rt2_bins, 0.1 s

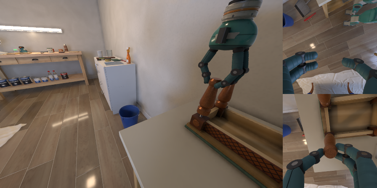R 472 -222 967, -1 0 -100, -90 -44 1, 21, tips 0 -20 145, 12 20 146, -12 17 146. L 362 302 1104, 0 0 -100, -100 -4 0, 48, tips 0 33 130, 12 -32 131, -12 -32 130. Base. Head 0 28. Camera 199 0 1067, 88 0 -47, 0 -100 0

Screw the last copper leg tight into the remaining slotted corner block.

0 128 128 127 128 128 128 242 128 128 128 128 128 128 128 128 128 128 128 128 128 128 128 157 128 128 128 128 128 128 128 128 128 128 128 128 128 128
